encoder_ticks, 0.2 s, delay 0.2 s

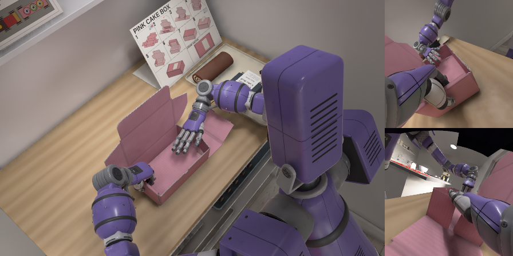R joints 77 29 -54 47 121 -91 -88, 500 -116 16, -28 42 -86, -8 89 46, 30, tips 53 104 75, 27 144 97, 4 154 102, -18 145 97. L joints 84 43 -63 84 100 -71 -63, 517 130 53, 5 -4 -100, 5 100 -3, 8, tips 16 -33 125, 23 -57 125, 6 -56 125, -11 -42 56. Torso joints 449. Base. Camera 0 474 1178, 39 -45 -80, -78 -63 -2
2930,2372,1436,2587,3424,1009,1051,30,53,104,75,27,144,97,4,154,102,-18,145,97,2999,2535,1334,3006,3190,1244,1331,8,16,-33,125,23,-57,125,6,-56,125,-11,-42,56,449,0,0,2048

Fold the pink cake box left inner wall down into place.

2923,2362,1433,2564,3422,1006,1048,30,53,104,75,27,144,97,4,154,102,-18,145,97,2981,2516,1329,2955,3202,1234,1312,0,16,-39,123,23,-57,125,6,-55,124,-11,-42,58,448,0,0,2048
